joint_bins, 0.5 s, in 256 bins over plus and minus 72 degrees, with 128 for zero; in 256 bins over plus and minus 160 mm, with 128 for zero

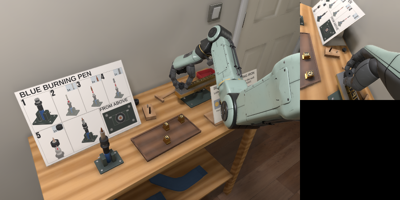R joints 16 32 76 35 -95 -65, 693 -46 950, 0 0 -100, 55 84 1, 18, tips 20 35 149, 32 72 150, 9 72 150, -13 52 67. Torso joints 716. Base. Camera -63 294 1532, 75 -19 -63, -26 -96 -2

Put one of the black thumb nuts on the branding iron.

128 128 127 128 129 127 7 128 128 128 128 128 128 128 128 128 128 128 128 128 128 128 128
